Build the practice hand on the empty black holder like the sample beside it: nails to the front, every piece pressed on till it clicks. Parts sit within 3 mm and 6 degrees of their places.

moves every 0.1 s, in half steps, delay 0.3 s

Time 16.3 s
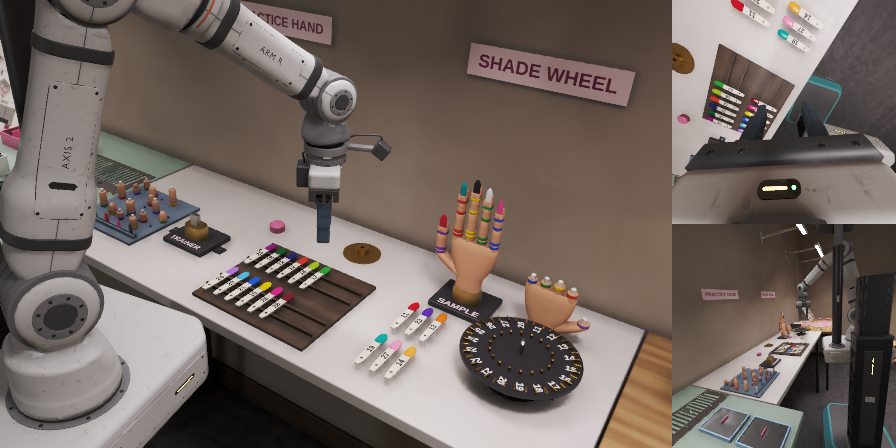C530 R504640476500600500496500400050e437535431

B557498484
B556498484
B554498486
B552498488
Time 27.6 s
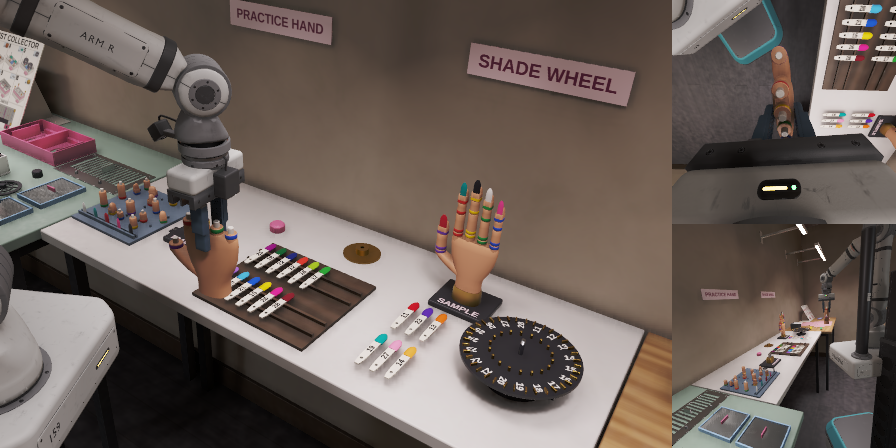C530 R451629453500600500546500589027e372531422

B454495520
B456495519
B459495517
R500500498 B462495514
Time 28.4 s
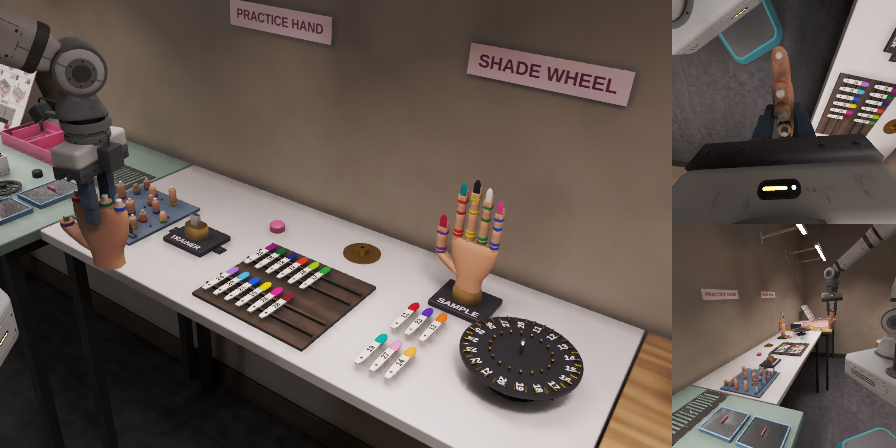C530 R408629467500600500532500595027e335531425

B482496500
B486495499
B491495499
B496495499
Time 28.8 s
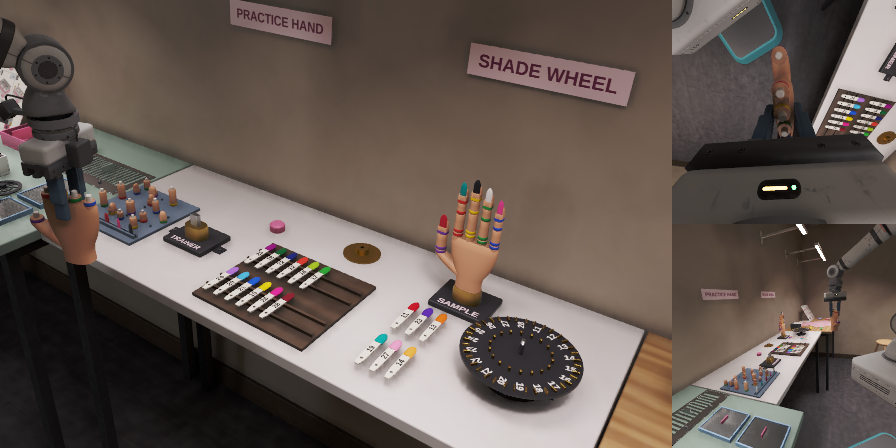C530 R398629469500600500529500596027e326531425

B501495504
B506495514
B512496528
B518496547
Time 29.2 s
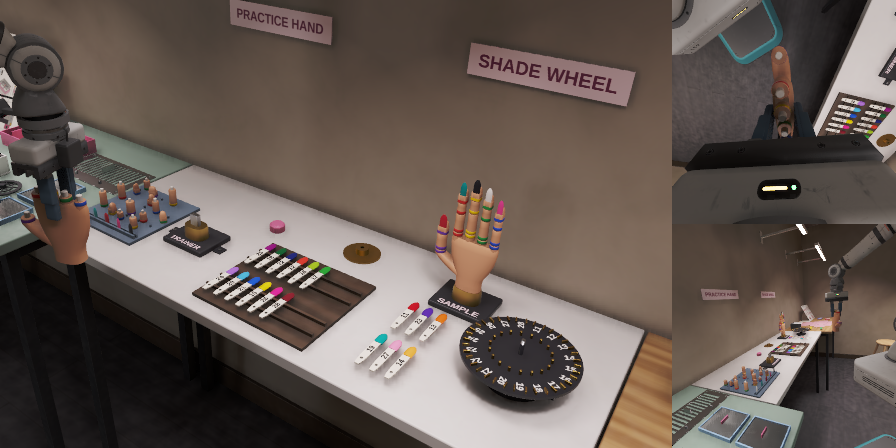C530 R396629469500600500529500596027e324531425

R500500502 B523497567
B528498586
B533500603
R500500502 B537502616
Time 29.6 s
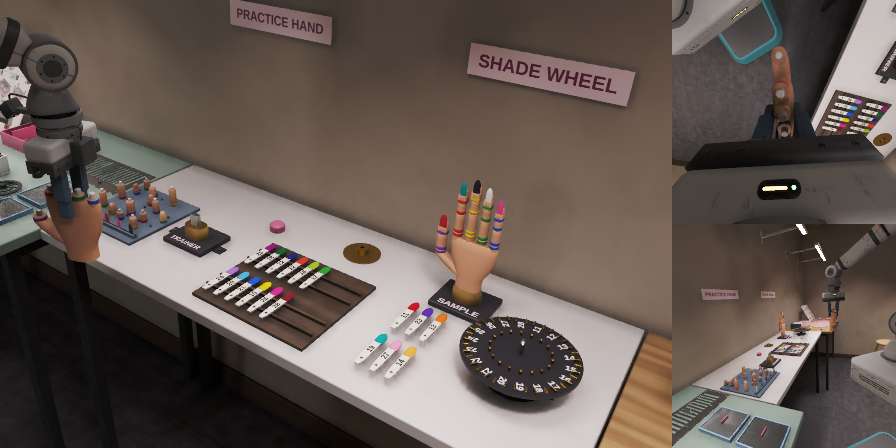C530 R402629473500600500525500597027e331531426

B540503625
R500498502 B542505630
B545507632
B545507631
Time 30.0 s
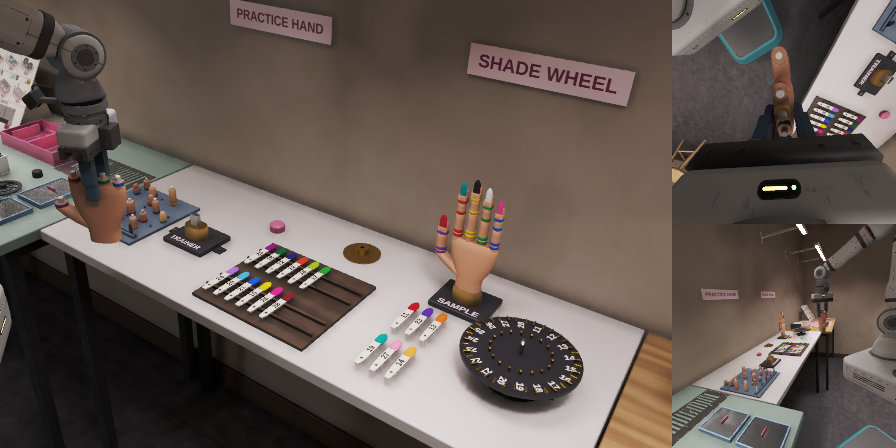C530 R405629491500600500508500600027e345531431

B543507628
B542510622
B542513608
B535509592
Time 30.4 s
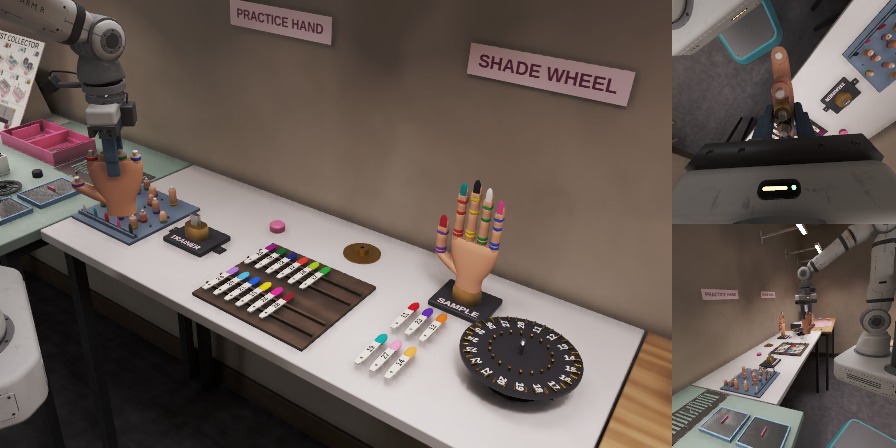C530 R403628514500600500481500598027e360531441

B529509579
B528515552
R499506514 B521513535
R503498495 B514512523
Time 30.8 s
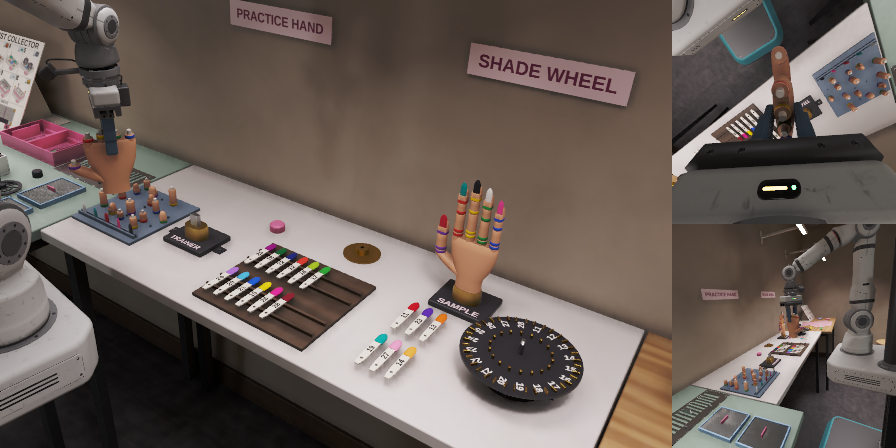C530 R393628535500600501455499589027e371531454

B508514509
R501502506 B502515500
hold
hold
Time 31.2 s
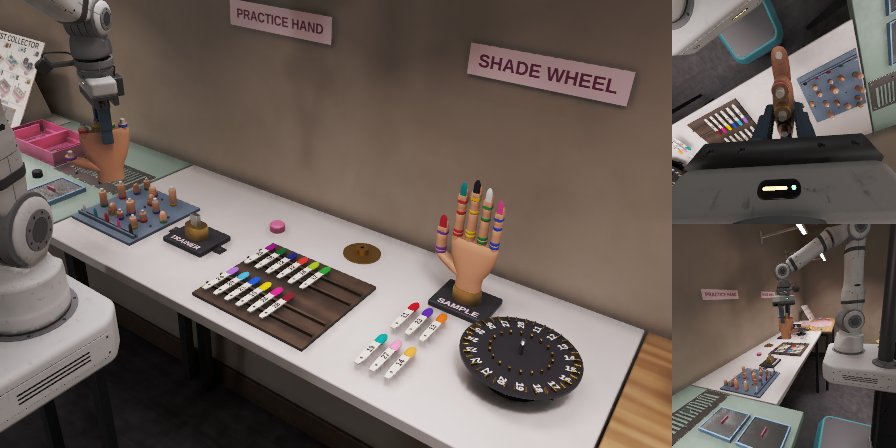C530 R389628545500600500447500585027e376531461

hold
hold
hold
hold
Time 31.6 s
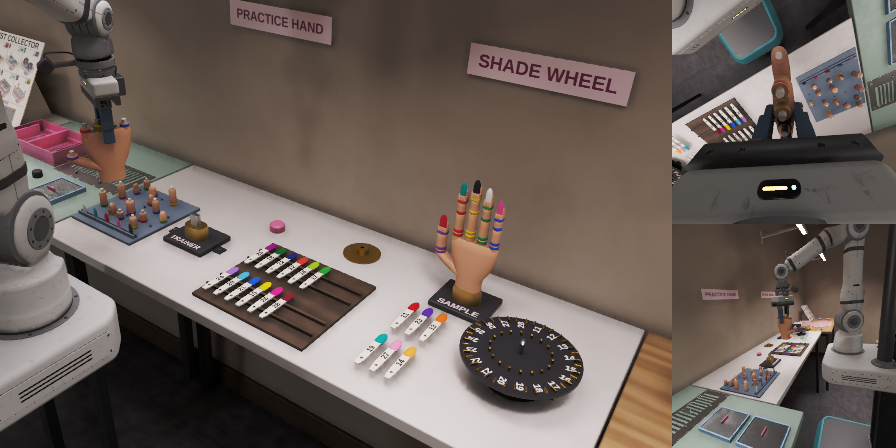C530 R389629545500600500447500585027e376531461

hold
hold
R517506506500508500500 B500500500
R536514514500522500500
R562528525500548500500
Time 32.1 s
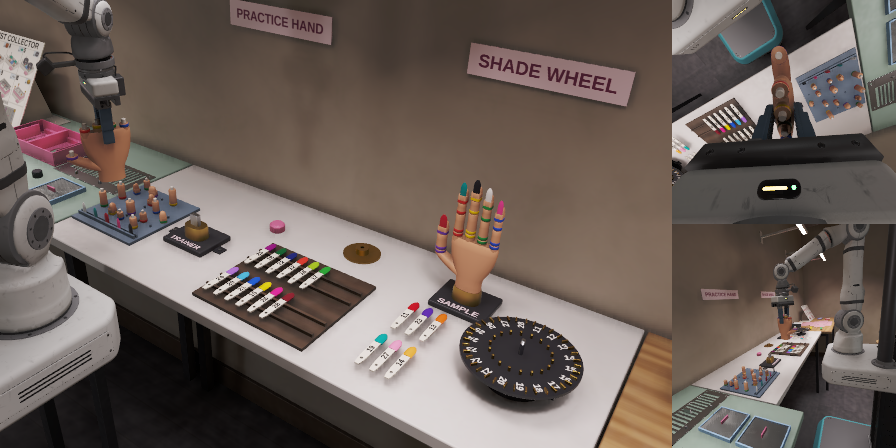C530 R389629545500600500447500585027e376531461

R581540533500572500500
R585550534500586500500
R583554533500592500500
R576564528500592498500
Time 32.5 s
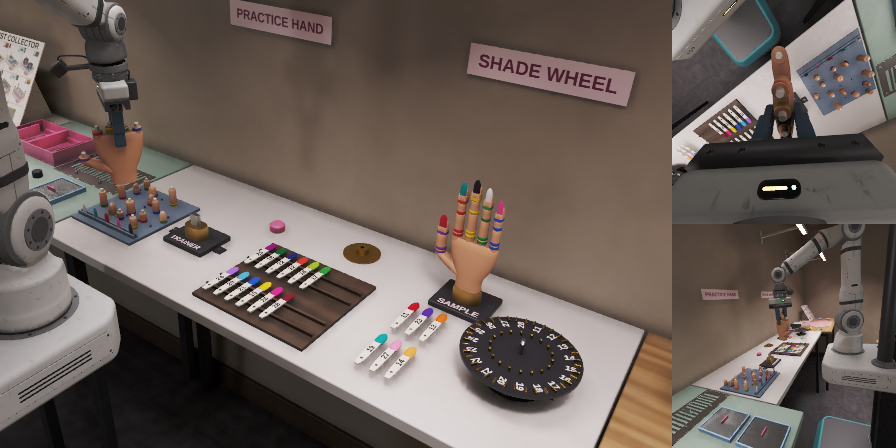C530 R399633549500600500470500595027e378531471

R568572526502586499500
R547568519502564499500
R524554510500538500500
R508530502500518500500
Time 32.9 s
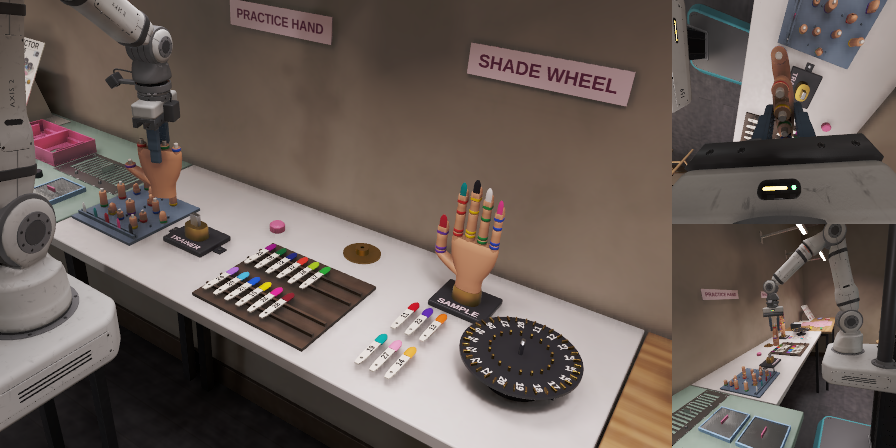C530 R416646556500600499535501594027e387535488

hold
hold
hold
hold
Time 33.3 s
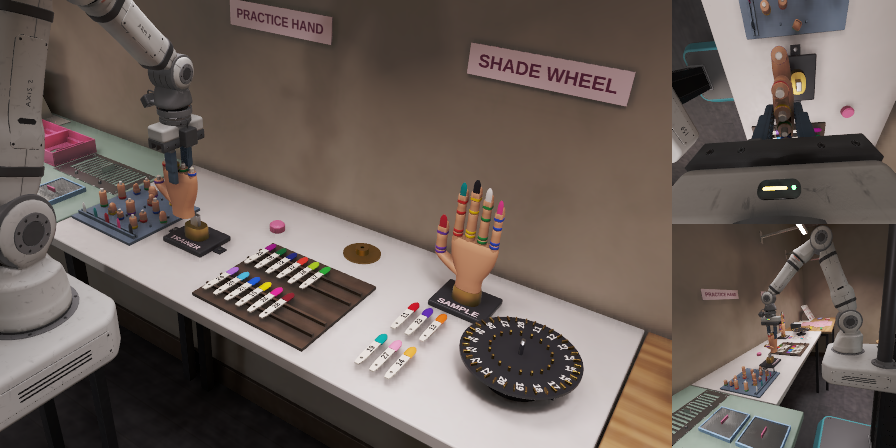C530 R421656558500600500558500582027e390537494

hold
hold
R510500517500498500500
R523504534
R525508534
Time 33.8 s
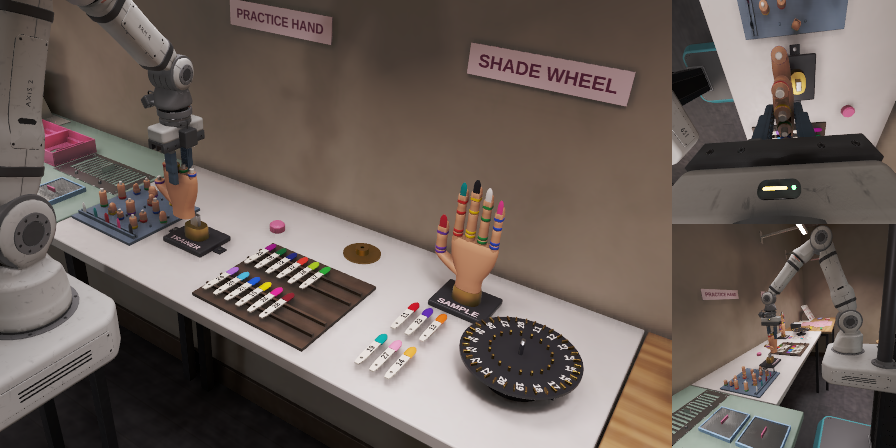C530 R421655558500600500558500582027e390537493

R517510524
R507508512
R503512505
R500514500
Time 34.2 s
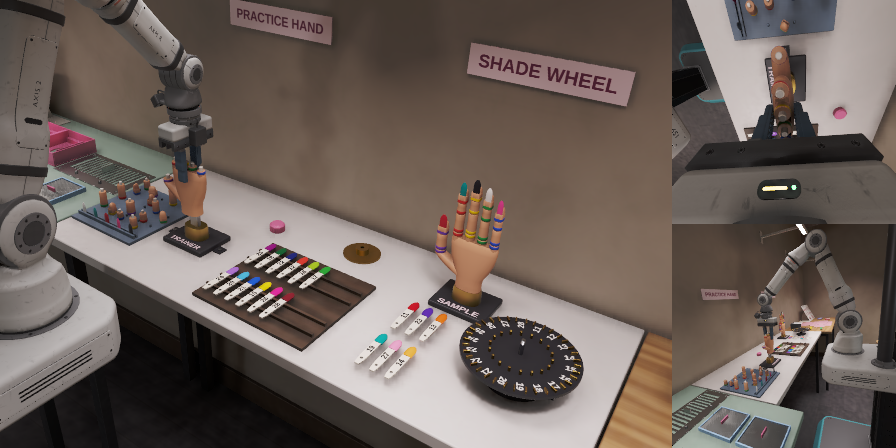C530 R425657564500600500557500582027e394539499

R499516498
R500514500
R500510500
hold
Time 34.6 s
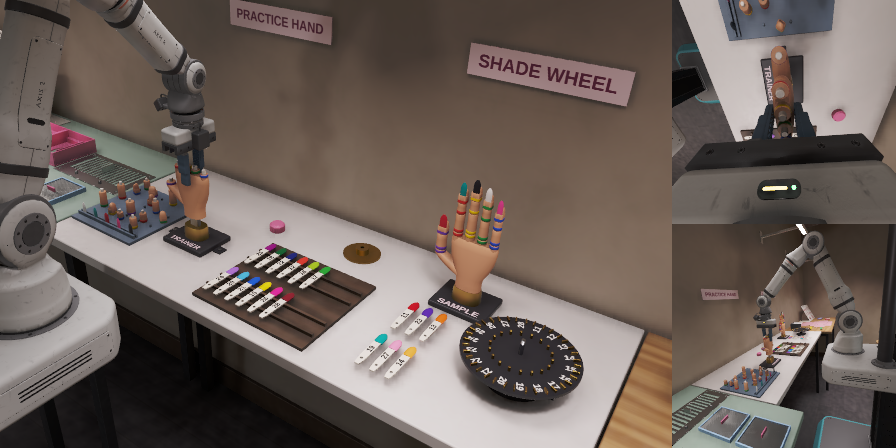C530 R425660564500600500557500582028e395540501

hold
hold
R500514500
R500530500
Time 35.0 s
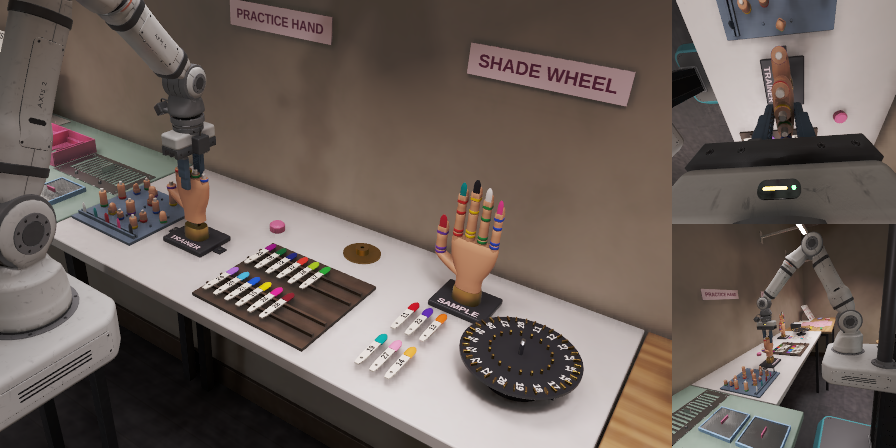C530 R425662564500600500557500582028e395541502

R500534500
R500528500
R500532500
R498540500
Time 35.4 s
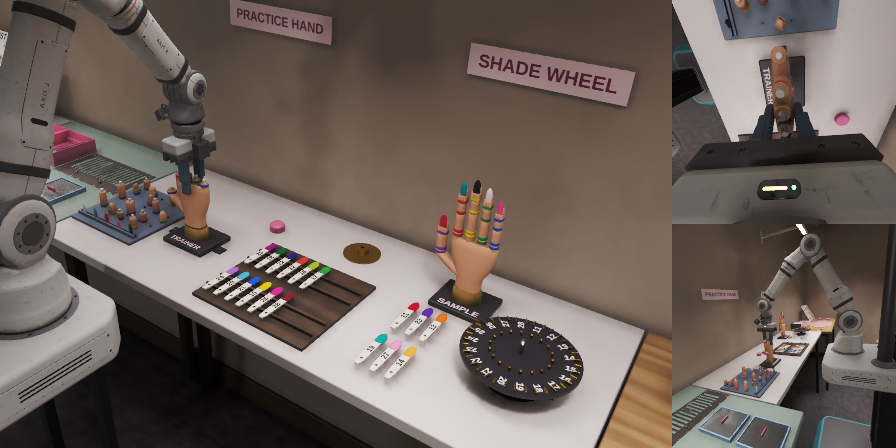C530 R426665564500600500557500582028e396542505

R498542500
R498540500
R498526500
R498512500
